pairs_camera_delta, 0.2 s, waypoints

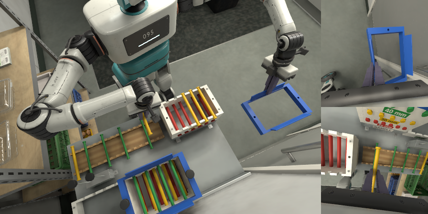R -79 42 741, -10 37 92, -92 33 -23, 12. L 528 -78 797, 17 64 75, 35 67 -65, 5. Base. Camera 912, -4 -37 -93

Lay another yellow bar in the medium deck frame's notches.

R: position x=+50 y=-7 z=-12 rotation rx=+1.4 ry=+2.1 rz=-0.3 grip=-12 | L: position x=+1 y=-1 z=-1 rotation rx=+0.0 ry=+0.1 rz=+0.5 grip=-5 | base forward=+0 left=+0 turn_left=+0.0
